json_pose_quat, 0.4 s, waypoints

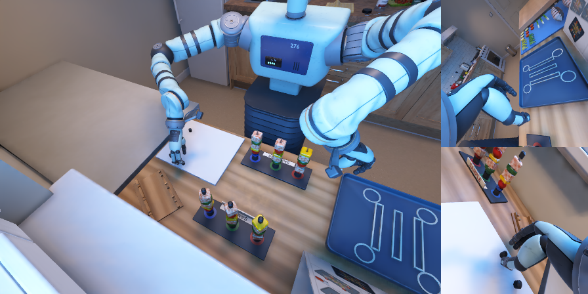R 570 -187 54, -2 1 -100, 95 32 -1, 27, tips 13 17 104, 17 57 105, 3 57 105. L 496 294 200, -4 -2 -100, 55 -84 0, 27, tips 13 -12 105, 13 -67 105, 5 -37 62. Base. Camera 857 199 634, -52 -38 -77, -51 86 -8
{"right": {"position": [0.570, -0.187, 0.054], "rotation": [0.011, -0.585, -0.811, -0.001], "gripper": 0.027, "thumb": [0.013, 0.017, 0.104], "index": [0.017, 0.057, 0.105], "middle": [0.003, 0.057, 0.105]}, "left": {"position": [0.496, 0.294, 0.200], "rotation": [0.006, 0.959, 0.284, -0.020], "gripper": 0.027, "thumb": [0.013, -0.012, 0.105], "index": [0.013, -0.067, 0.105], "middle": [0.005, -0.037, 0.062]}, "base": [0.000, 0.000, 0.000]}

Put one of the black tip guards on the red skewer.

{"right": {"position": [0.571, -0.188, 0.046], "rotation": [0.001, -0.580, -0.815, 0.003], "gripper": 0.024, "thumb": [0.013, 0.021, 0.104], "index": [0.018, 0.057, 0.105], "middle": [0.003, 0.058, 0.105]}, "left": {"position": [0.496, 0.295, 0.200], "gripper": 0.028, "thumb": [0.013, -0.011, 0.105]}}
